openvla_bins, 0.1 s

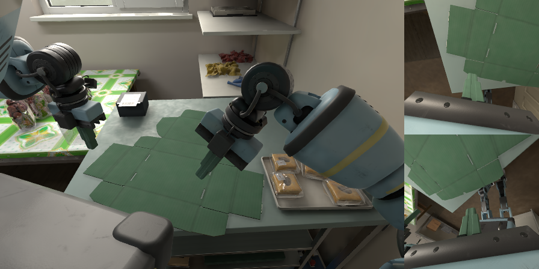R 2 76 414, -48 73 49, 74 64 -22, 0. L -292 24 533, 1 79 61, 95 18 -25, 0. Base. Camera 503, -1 -80 -61

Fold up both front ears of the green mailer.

138 131 135 135 132 97 0 128 128 128 128 128 128 0 128 128 128
